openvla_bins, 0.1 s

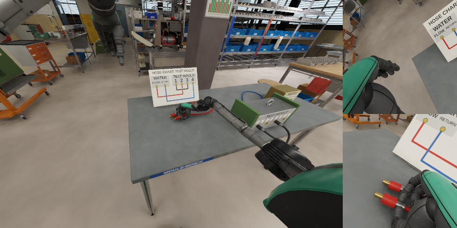R 52 22 722, -40 75 52, -58 -65 49, 0, tips 18 35 106, 19 56 108, 7 44 66, -10 40 58, -21 40 53. L -178 -201 405, -4 78 62, 34 59 -73, 96, tips 15 12 123, 21 -106 124, 4 -106 125, -13 -107 122, -28 -104 102. Base. Camera 1311, 4 -78 -62

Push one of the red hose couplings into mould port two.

128 117 120 128 131 130 0 128 128 128 128 128 128 128 128 127 128 128 128 128 128 128 128 128 128 128 128 128 255 128 128 128 128 128 128 128 128 128 128 128 128 128 128 128 128 128 128
